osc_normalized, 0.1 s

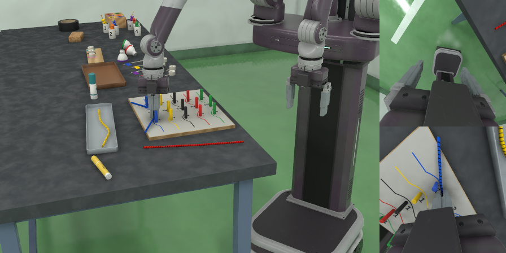R 519 -345 829, 11 6 -99, 52 -86 0, 5. L 380 122 907, 0 0 -100, 0 -100 0, 94. Camera 1674 654 1470, -73 -54 -41, -59 81 -2

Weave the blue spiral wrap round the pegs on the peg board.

[0.000, 0.000, 0.000, -0.002, 0.001, 0.013, 1.00, 0.000, 0.000, 0.000, 0.000, 0.000, 0.000, -1.00]
